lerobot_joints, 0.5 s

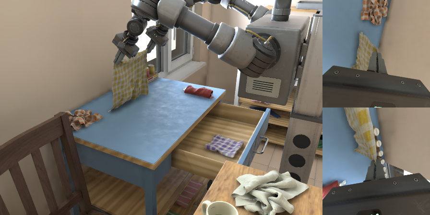R joints 119 5 -118 82 -61 -2 78, 690 -72 1022, 57 0 -82, 82 0 57, 3. L joints 121 23 -119 93 -60 -5 70, 687 201 1031, 58 0 -82, 82 1 58, 2. Torso joints 656. Base. Camera -115 1179 1385, 46 -78 -43, -87 -50 -1
{"right_j1.pos": 119.2, "right_j2.pos": 5.0, "right_j3.pos": -118.4, "right_j4.pos": 82.5, "right_j5.pos": -60.5, "right_j6.pos": -2.1, "right_j7.pos": 78.2, "right_grip.pos": 3, "left_j1.pos": 120.9, "left_j2.pos": 23.0, "left_j3.pos": -118.6, "left_j4.pos": 92.6, "left_j5.pos": -60.0, "left_j6.pos": -5.2, "left_j7.pos": 69.6, "left_grip.pos": 2, "t1.pos": 656.0, "forward.pos": 0.0, "left.pos": 0.0, "turn_left.pos": 0.0}

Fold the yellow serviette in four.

{"right_j1.pos": 117.6, "right_j2.pos": 6.8, "right_j3.pos": -118.4, "right_j4.pos": 97.0, "right_j5.pos": -61.6, "right_j6.pos": -10.6, "right_j7.pos": 89.1, "right_grip.pos": 5, "left_j1.pos": 119.6, "left_j2.pos": 26.1, "left_j3.pos": -119.5, "left_j4.pos": 108.1, "left_j5.pos": -60.9, "left_j6.pos": -14.2, "left_j7.pos": 80.1, "left_grip.pos": 0, "t1.pos": 654.9, "forward.pos": 0.0, "left.pos": 0.0, "turn_left.pos": 0.0}
